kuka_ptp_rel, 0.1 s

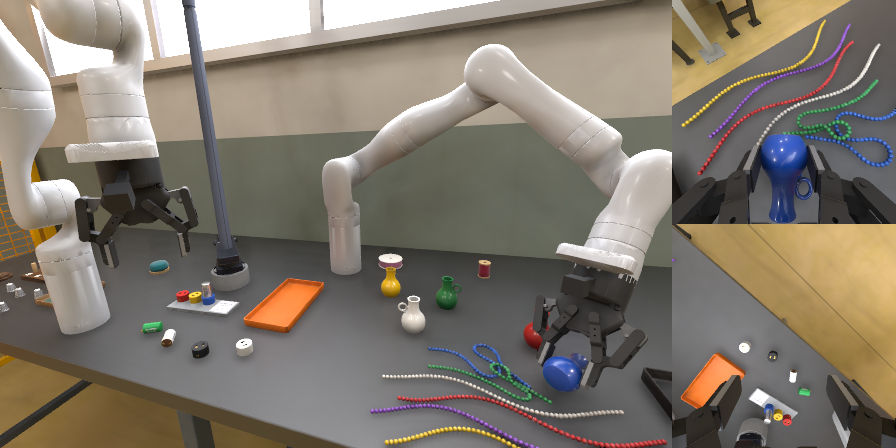R joints 36 14 2 104 0 62 145, 370 -110 240, 0 0 -100, 0 -100 0, 85. L joints -35 61 -14 69 -25 64 -59, 634 444 53, 13 -57 -81, -98 -18 -3, 48. Camera 883 -5 397, -90 34 -28, 36 93 -5

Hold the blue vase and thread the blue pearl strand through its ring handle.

L: PTP_REL {A1 2.68, A2 -2.14, A3 1.68, A4 1.83, A5 2.46, A6 -2.53, A7 -2.31}
L: GRIP(38.1)
